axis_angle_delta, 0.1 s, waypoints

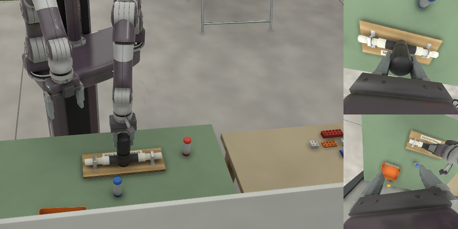R 376 -255 374, 0 0 -100, 0 100 0, 94. L 387 -47 125, -1 1 -100, -41 -91 0, 50. Base. Camera 1490 -720 1353, -59 48 -64, 59 80 6

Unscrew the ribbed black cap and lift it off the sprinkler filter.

right position: 0.0 0.0 0.0; rotation: -0.48 -0.88 -0.03 0.1
left position: 0.0 0.0 0.0; rotation: 0.00 0.00 1.00 37.5; gripper: 4.1
base: 0.0 0.0 0.0
